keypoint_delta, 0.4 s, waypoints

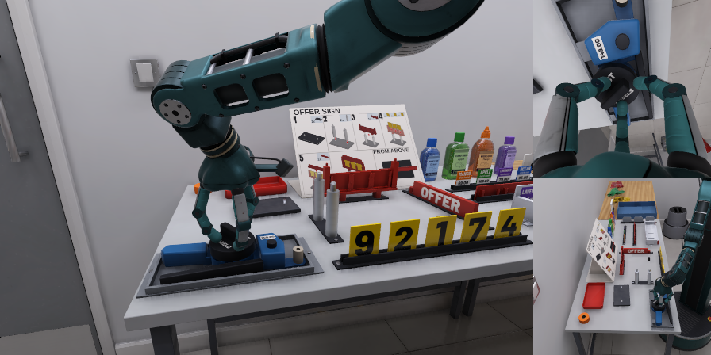R -66 214 395, -1 100 0, -56 0 -83, 40, tips 0 -28 153, 24 14 152, -25 14 152. Base. Camera 273, -1 27 96, 100 3 0

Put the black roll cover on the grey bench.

R491500507500500481500501522t500511500i494496500m505497500 B500500499
